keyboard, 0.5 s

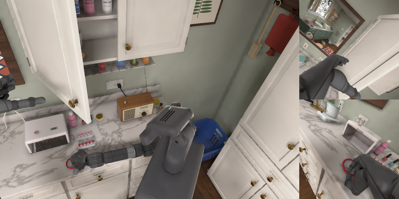R -299 1157 589, -23 97 -7, -75 -14 65, 0, tips 18 36 106, 19 54 109, 6 43 67, -10 40 60, -21 39 54. L -269 381 389, 55 17 82, 83 2 -56, 96, tips 15 12 123, 21 -106 124, 4 -106 125, -13 -107 122, -28 -104 102. Camera 1154, 7 70 71, 99 -10 0

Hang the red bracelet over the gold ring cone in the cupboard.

R> r25 middle 0 1 -2 little 0 1 -1
